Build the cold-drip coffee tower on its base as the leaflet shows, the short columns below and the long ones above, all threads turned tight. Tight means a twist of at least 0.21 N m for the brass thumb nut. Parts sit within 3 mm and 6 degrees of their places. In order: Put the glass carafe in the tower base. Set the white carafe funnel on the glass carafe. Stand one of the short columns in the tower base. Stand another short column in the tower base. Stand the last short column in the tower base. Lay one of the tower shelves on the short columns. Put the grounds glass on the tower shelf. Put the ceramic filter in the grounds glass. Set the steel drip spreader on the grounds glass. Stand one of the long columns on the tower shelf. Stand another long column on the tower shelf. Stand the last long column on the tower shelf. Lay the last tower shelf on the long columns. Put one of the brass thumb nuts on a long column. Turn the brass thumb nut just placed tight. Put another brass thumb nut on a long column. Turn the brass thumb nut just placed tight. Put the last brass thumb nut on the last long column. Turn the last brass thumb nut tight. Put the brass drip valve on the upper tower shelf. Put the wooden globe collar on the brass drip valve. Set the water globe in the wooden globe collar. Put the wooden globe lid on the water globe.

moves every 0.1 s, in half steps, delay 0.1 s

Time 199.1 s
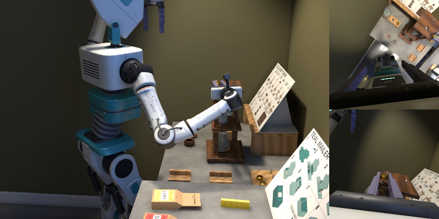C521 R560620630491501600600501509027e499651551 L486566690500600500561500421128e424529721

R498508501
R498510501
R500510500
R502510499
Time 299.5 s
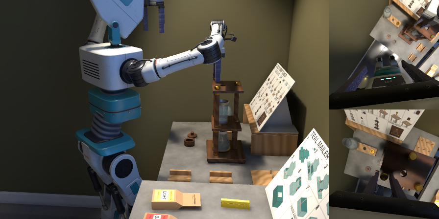C521 R564626662500600500508500400039e546576592 L486566690500600500561500421128e424529721

hold
hold
hold
hold
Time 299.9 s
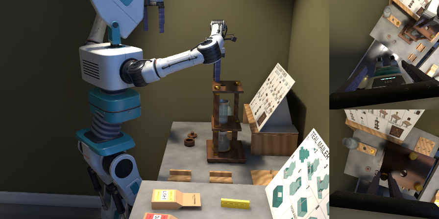C521 R564626662500600500508500400027e546576592 L486566690500600500561500421128e424529721

hold
R500500500500546500500e496490495
R500500500500592500500
R500500500500608500500
R500500500500610500500e495488497
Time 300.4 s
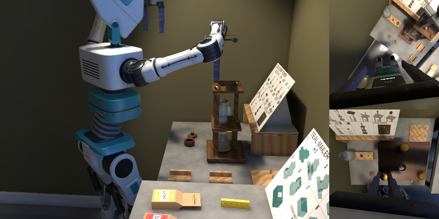C521 R564626662500600500455500410027e545574591 L486566690500600500561500421128e424529721

R500500500500610500500
R500500500500610500500
R500500500500610500500e494486499
R500500500500610500500
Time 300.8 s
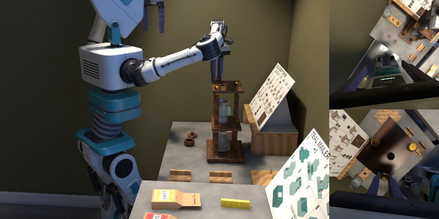C521 R564626662500600500404500473027e544572591 L486566690500600500561500421128e424529721

R500500500499608498500
R500500500500608500500e494484502
R500500500500610500500
R500500500500610500500
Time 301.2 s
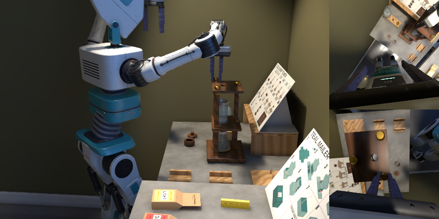C521 R563626662500600500414500552027e543569591 L486566690500600500561500421128e424529721

R501500502500610500500e494486502
R501500502500610500500
R501500502500610500500
R501500502500608500500e494486502
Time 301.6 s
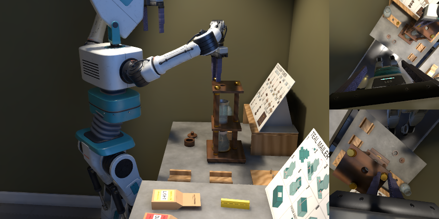C521 R563626662500600500480500598027e542566591 L486566690500600500561500421128e424529721

R501500502500608500500
R501500502500610500500e491482502
R501500502500610500500
R501500502500610500500
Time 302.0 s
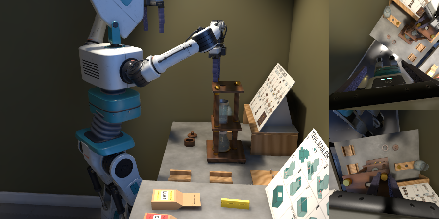C521 R563626662500600500558500581027e540563591 L486566690500600500561500421128e424529721

R500500500500610500500e490482503
R500500500500602500512
R500500500500564500500
hold
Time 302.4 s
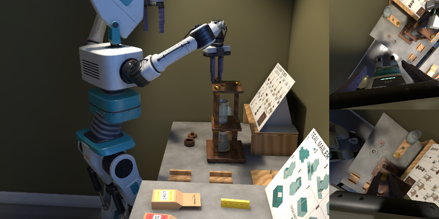C521 R563626663500600500597500526035e538560592 L486566690500600500561500421128e424529721

hold
R500500500500492500500
R500500500500454500500
R502502499500412500500e507510499
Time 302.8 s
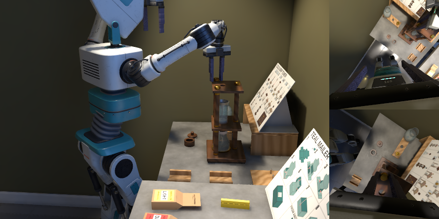C521 R563626663500600500592500538039e539561591 L486566690500600500561500421128e424529721

R502502499500394500500
R500500500500392500500
R498500501500390500500e507514499
R500500500500390500500
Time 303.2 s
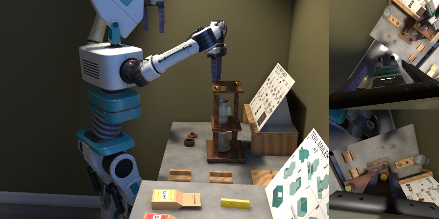C521 R564626662500600500536500593039e541564591 L486566690500600500561500421128e424529721

R500500500500390500500
R502500499500392500500e506512501
R500500500500392500500
R498500501499390498500
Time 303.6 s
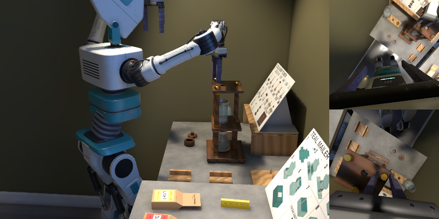C521 R564626663500600500456500590039e542567591 L486566690500600500561500421128e424529721

R499500498499390498500e506512501
R502500499500392500500
R502500499500392500500
R500500500500390500500e504510502
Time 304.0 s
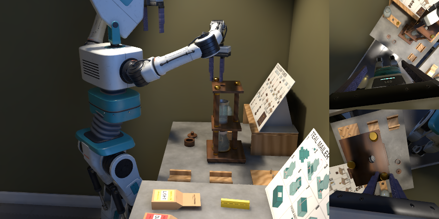C521 R564626662500600500404500529039e544571591 L486566690500600500561500421128e424529721

R498500501500390500500
R500500500500390500500
R500500500500390500500e503508500
R501500502500392500500
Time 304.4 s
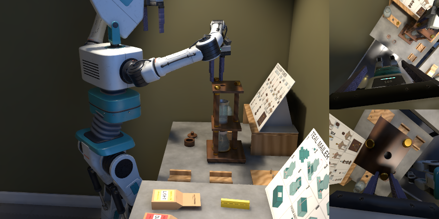C521 R564626662500600500414500449039e544573591 L486566690500600500561500421128e424529721

R500500500502392499500
R500502500500390500500e504508502
R502500499499390498500
R500500500500398500500
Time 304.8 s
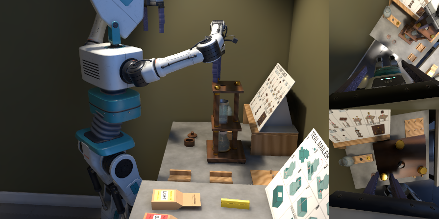C521 R564626662500600500479500402039e545575591 L486566690500600500561500421128e424529721

R498500501500436500500
R500500500
hold
R500500500500500500477
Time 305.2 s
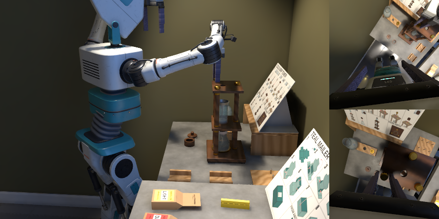C521 R564626662500600500508500400039e546576592 L486566690500600500561500421128e424529721

hold
hold
hold
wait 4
R500500500500546500500e495490494
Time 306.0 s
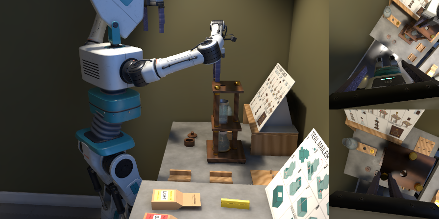C521 R564626662500600500508500400027e546576592 L486566690500600500561500421128e424529721

R500500500500592500500
R500500500500608500500
R500500500502610499500e496488498
R500500500502610499500
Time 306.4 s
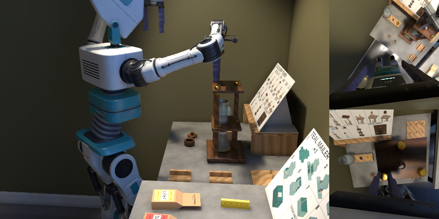C521 R564626662500600500446500416027e545573591 L486566690500600500561500421128e424529721

R500500500500610500500
R500500500500610500500e494488499
R500500500500608500500
R500500500500608500500
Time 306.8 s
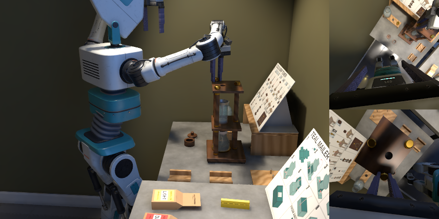C521 R563626662500600500402500482027e544571591 L486566690500600500561500421128e424529720

R500500500500610500500e494486499
R501500502500610500500
R501500502500610500500
R501500502500610500500e494484502
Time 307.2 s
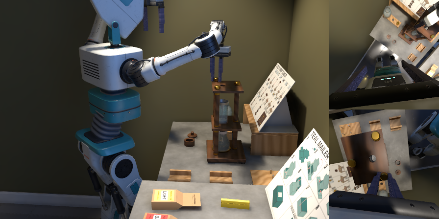C521 R563626662500600500420500560027e543569591 L486566690500600500561500421128e424529720

R501500502500610500500
R501500502500610500500
R501500502500608500500e493484501
R501500502500608500500
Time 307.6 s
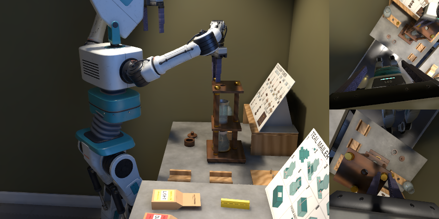C521 R563626662500600500490500600027e541566591 L486566690500600500561500421128e424529721

R501500502500610500500
R501500502500610500500e490482503
R501500502500610500500
R501500502500610500500
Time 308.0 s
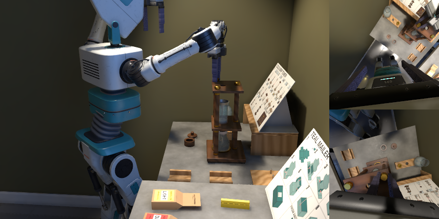C521 R563626662500600500566500575027e540562591 L486566690500600500561500421128e424529721

R501500502500602500512e491482505
R501500502500564500500
hold
hold
